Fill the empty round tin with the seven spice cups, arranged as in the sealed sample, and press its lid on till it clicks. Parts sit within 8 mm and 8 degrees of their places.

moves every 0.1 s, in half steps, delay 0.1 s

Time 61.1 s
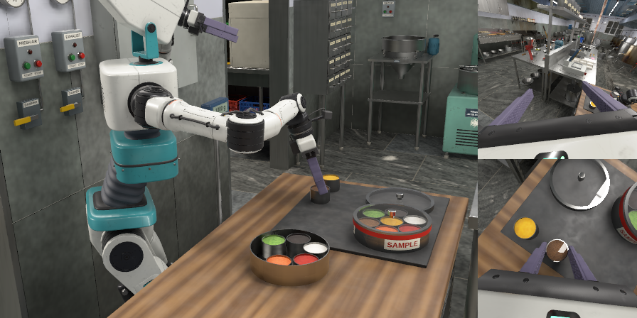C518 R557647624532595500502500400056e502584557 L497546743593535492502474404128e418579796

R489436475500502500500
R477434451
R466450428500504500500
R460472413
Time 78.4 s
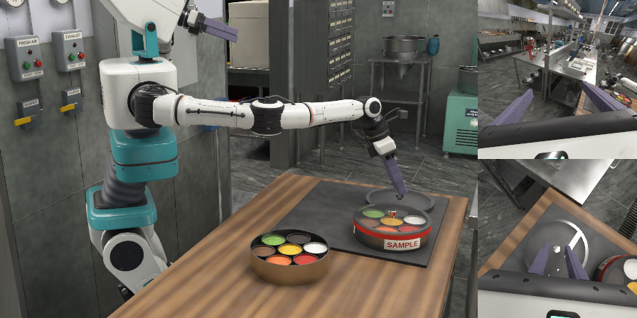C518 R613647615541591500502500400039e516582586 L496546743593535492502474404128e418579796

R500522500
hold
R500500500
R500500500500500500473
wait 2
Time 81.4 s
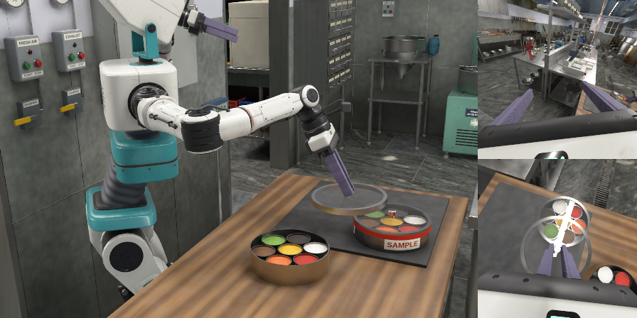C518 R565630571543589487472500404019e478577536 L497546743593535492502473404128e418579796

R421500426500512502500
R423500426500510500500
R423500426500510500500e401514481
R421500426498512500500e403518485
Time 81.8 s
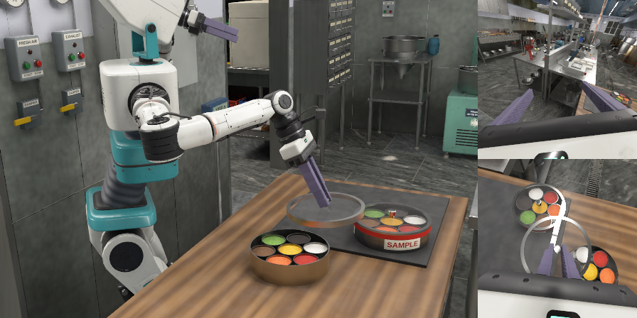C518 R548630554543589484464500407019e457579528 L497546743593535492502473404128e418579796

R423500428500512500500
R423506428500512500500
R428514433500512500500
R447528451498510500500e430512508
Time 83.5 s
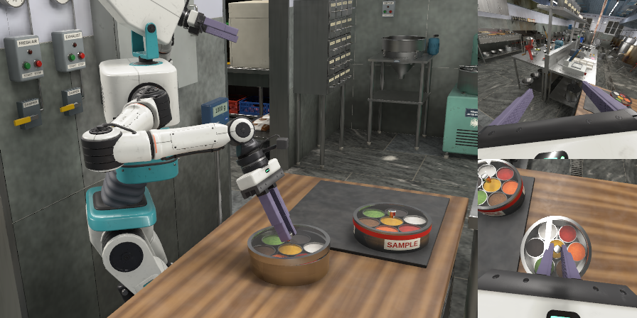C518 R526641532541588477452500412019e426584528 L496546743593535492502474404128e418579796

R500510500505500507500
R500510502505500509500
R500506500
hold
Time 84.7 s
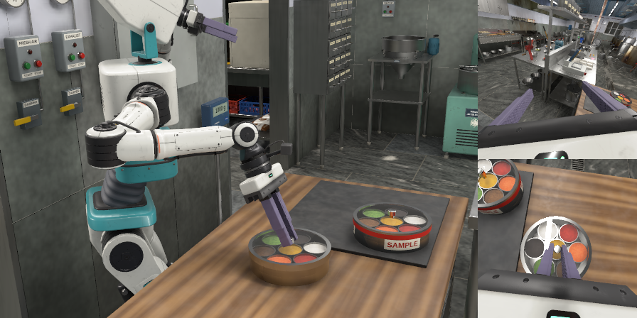C518 R526644532538590479452500412019e428582527 L496546744594534492502473404128e418579796

R498510500e504506499
R498500500e506500499
R498494500e504498499
R498492500e506502501
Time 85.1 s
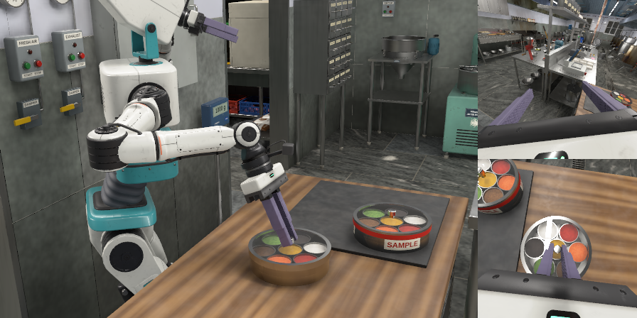C518 R526644532536591480452500412019e429583527 L497546743593535492502474404128e418579796

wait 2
R500492500
hold
R500496500
R500500500500500500517
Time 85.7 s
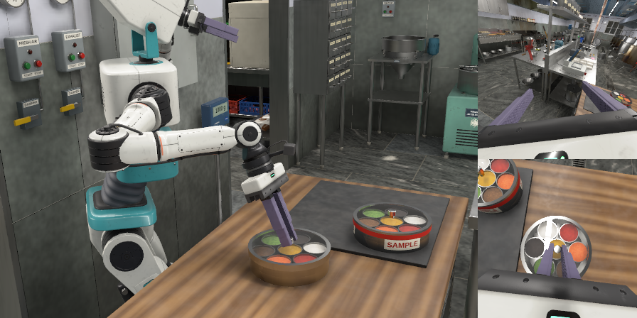C518 R526644532535591481452500412019e429584527 L497546743593535492502474404128e418579796

hold
hold
hold
R498502502
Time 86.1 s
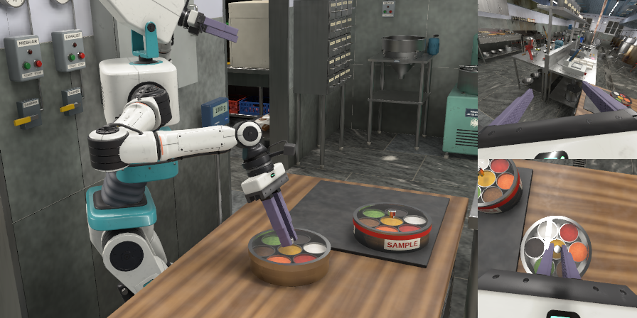C518 R526644532535591481452500412027e429583527 L496546743593535492502474404128e418579796

hold
R498500500
R500484500
R498462500
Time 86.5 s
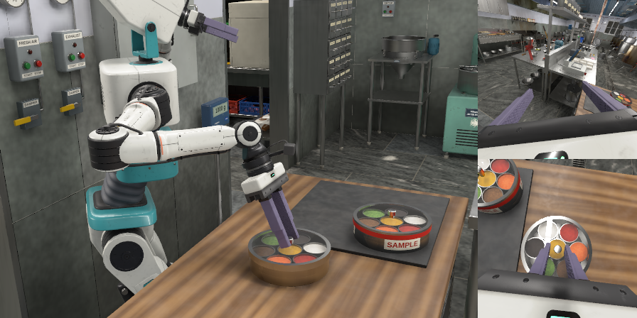C518 R526644532536591480452500412036e429583527 L496546743593535492502474404128e418579796

R495440505
R489424510500500500540
R478422519500500500540e500506500
R466426529500500500540e496512501
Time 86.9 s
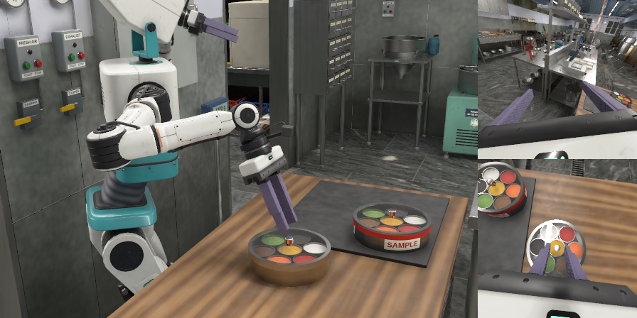C518 R525631533536591480452500412036e429583527 L496546743593535492502474404128e418579796

R458432534500500500540
R457440536500502502540
R462454532500502502540
R473468522500500502540
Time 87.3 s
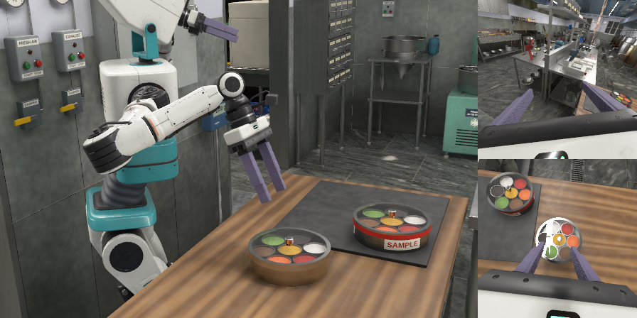C518 R516616540536591480452500412076e428584528 L496546743593535492502473404128e418579796

R487484510500500502532
R497496505
hold
hold
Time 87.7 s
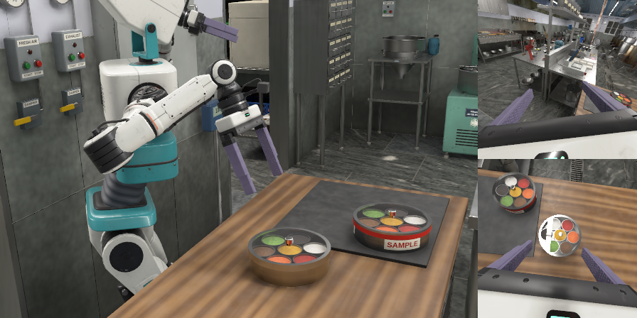C518 R513611543535591480451500413128e429584527 L496546743593535492502474404128e418579796

hold
hold
hold
hold
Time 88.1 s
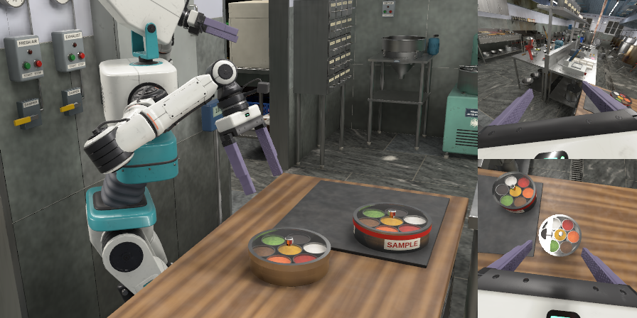C518 R513611543535591480451499413128e429584527 L496546743593535492502474404128e418579796

hold
hold
hold
hold
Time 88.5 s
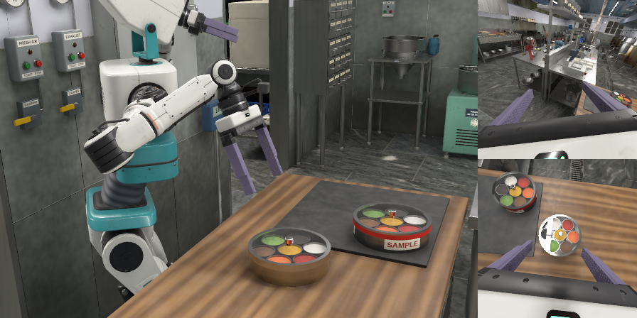C518 R513611543535591480451499413128e429584527 L496546743593535492502474404128e418579796

done
